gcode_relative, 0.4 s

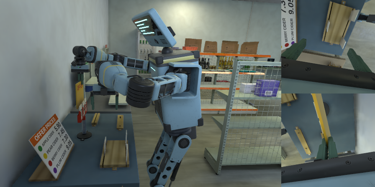R 586 -86 352, 0 4 -100, 100 -1 0, 4. L 398 235 293, -1 0 -100, -100 0 1, 110. Base. Camera 313 1137 619, -11 -96 -26, -99 10 4

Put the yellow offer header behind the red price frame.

T1 G91 G1 X-10.9 Y36.9 Z-4.1 A0.0 B0.0 C0.0 S0.0
